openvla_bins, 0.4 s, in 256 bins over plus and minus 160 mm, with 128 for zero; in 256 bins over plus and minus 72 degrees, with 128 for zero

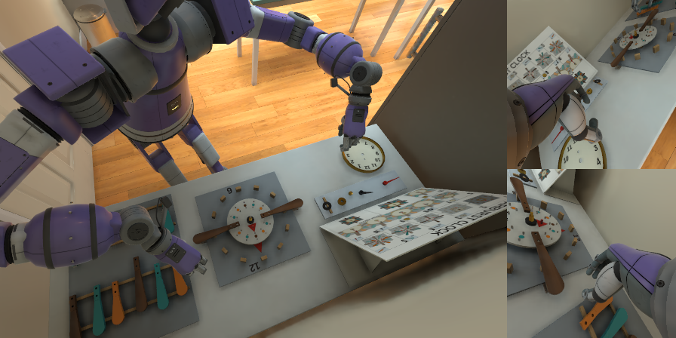R -172 256 684, -4 48 88, 84 49 -23, 30, tips 15 24 125, 24 69 126, 7 70 125, -10 40 66. L 295 -91 817, -3 48 88, 8 -88 48, 21, tips 17 -21 107, 17 -72 108, 6 -43 74, -10 -40 66. Base. Camera 785, 3 -48 -88

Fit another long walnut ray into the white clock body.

91 148 116 129 113 101 80 128 128 128 128 128 128 128 128 128 128 128 128 128 128 128 128 128 128 58 128 128 128 128 128 128 128 128 128 128 128 128 128 128 128
